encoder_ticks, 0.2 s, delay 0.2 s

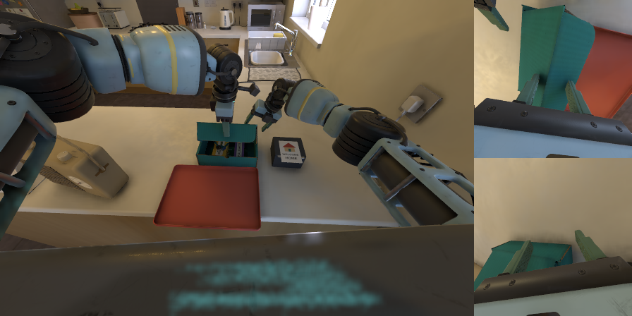R joints 89 12 -83 35 -81 65 22, 676 -120 78, 22 40 -89, -2 -91 -42, 80. L joints 118 3 -115 67 -68 73 -39, 543 4 179, 12 0 -99, -99 12 -12, 50. Torso joints 512. Base. Head -3 49. Camera 98 -4 524, 66 -4 -75, -6 -100 0
3065,2188,1105,2447,1126,2784,2293,80,3389,2082,741,2809,1270,2881,1607,50,512,0,0,2048,2011,2605

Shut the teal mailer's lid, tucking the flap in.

3047,2118,1098,2392,1116,2754,2305,80,3391,2084,738,2820,1264,2873,1616,50,512,0,0,2048,2012,2604
